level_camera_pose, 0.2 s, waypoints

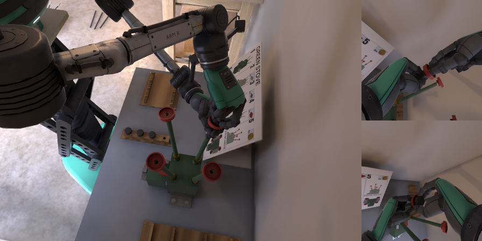R 103 485 290, -17 98 -12, 66 2 -75, 26, tips 17 27 125, 24 67 125, 6 68 126, -10 43 56, -22 42 51. L 89 538 266, -15 -13 -98, -97 -14 17, 0, tips 16 -47 121, 24 -52 126, 5 -42 121, -10 -43 56, -22 -42 51. Base. Camera 883, 2 87 49, 100 -2 0
R526621322483598488566502425026t500500500i500500500m500500500r500500500l500500500 L522635316485487402403486517000t500500500i500500500m500500500r500500500l500500500 B500500500

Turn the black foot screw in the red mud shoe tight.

R525621323483598488593512466033t498496500i500503500m500503500r500498503l500498504 L523635319486487402402486516000t505468479i493522489m499511493
